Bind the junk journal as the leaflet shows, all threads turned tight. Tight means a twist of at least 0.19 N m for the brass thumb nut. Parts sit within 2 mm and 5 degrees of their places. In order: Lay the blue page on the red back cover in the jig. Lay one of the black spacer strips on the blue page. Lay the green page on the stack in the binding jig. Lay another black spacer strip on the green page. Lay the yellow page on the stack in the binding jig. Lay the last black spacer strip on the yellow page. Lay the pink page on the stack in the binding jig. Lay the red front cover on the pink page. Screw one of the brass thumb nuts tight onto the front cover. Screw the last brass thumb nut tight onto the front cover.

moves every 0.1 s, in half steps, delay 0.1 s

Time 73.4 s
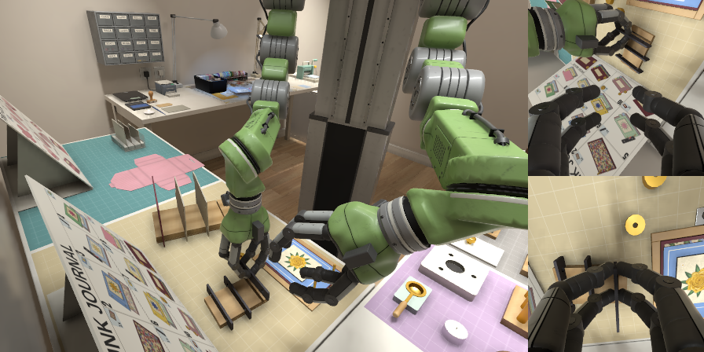C530 R496617359502600496583501556000t518492646i518507646m482507646r482493646e508551438 L514579324435570530557571458036t518526647i518474646m482474646r482526647e581530378

R501498502
hold
hold
R504486498499508492500
R508474493498520484500
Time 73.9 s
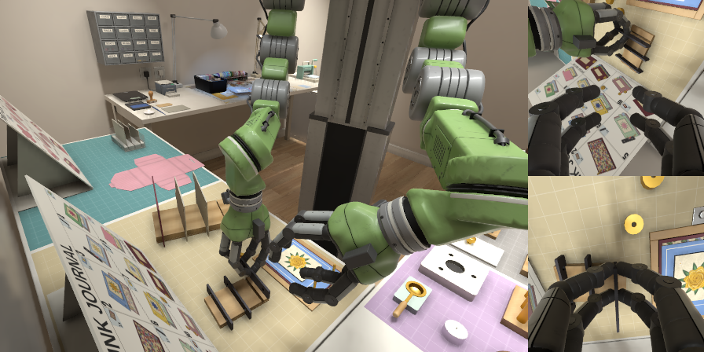C530 R497617359503600496583500556000t518492646i518507646m482507646r482493646e508550438 L514579324435570530557571458036t518526647i518474646m482474646r482526647e581530378

R514458486497536471500
R518450480494550459500
R522444476494558453500
R524446475495560450500
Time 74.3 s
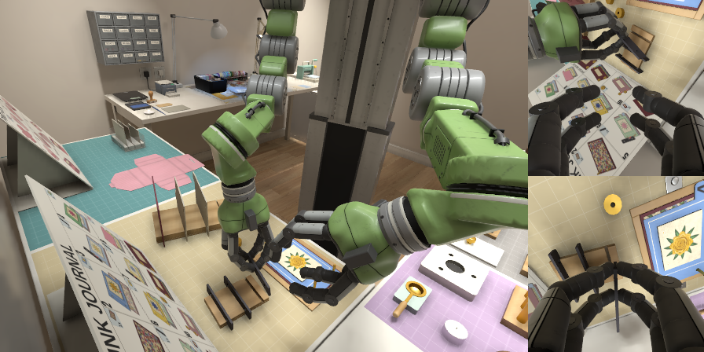C530 R501608355524596489594480529000t518492646i518507646m482507646r482493646e504547437 L514579324435570530557571458036t518526647i518474646m482474646r482526647e581530378

R526444474497562450500
R526446474497562450500
R527448472496560452500
R525454472495552457500
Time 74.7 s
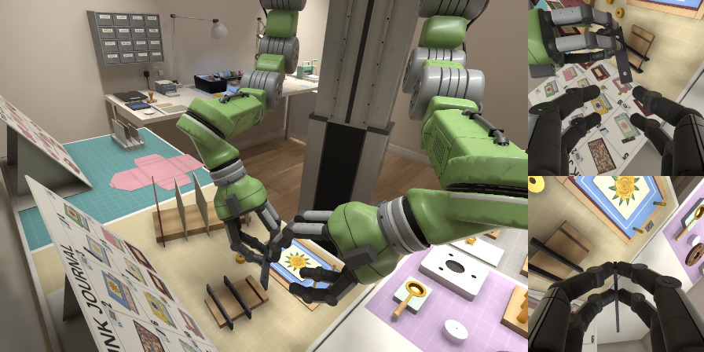C530 R507595348548582469584447488000t518492646i518507646m482507646r482493646e502546442 L514579324435570530557571458036t518526647i518474646m482474646r482526647e581530378

R519464477495538467500
R513476484497524477500
R506488493499512487500
R502494499498504496500
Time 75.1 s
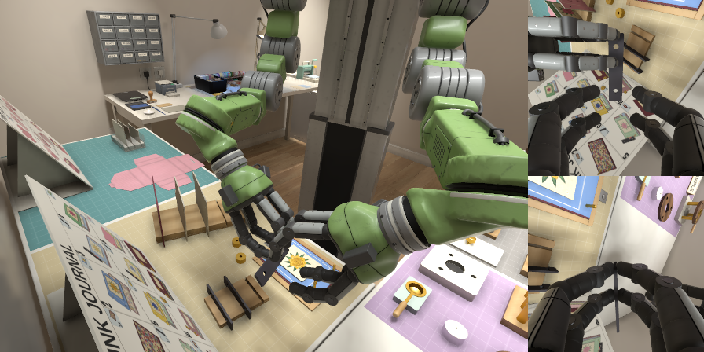C530 R511589343555570455565430470000t518492646i518507646m482507646r482493646e503547444 L514579324435570530557571458036t518526647i518474646m482474646r482526647e581530378

hold
hold
B499500500
B491503500
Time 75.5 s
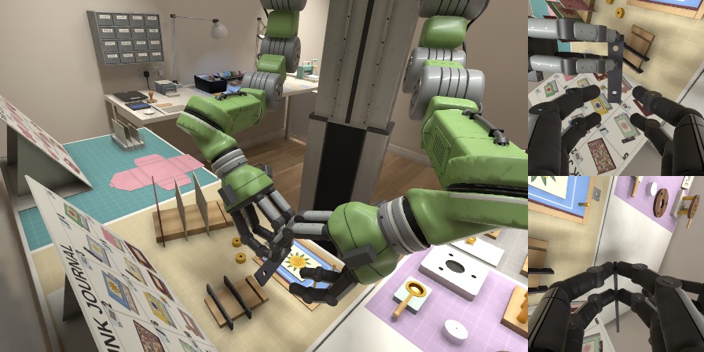C530 R511588343555570454564430470000t518492646i518507646m482507646r482493646e503547445 L514579324435570530557571458036t518526647i518474646m482474646r482526647e581530378

B477507500
B462511499
B452514499
B450514499
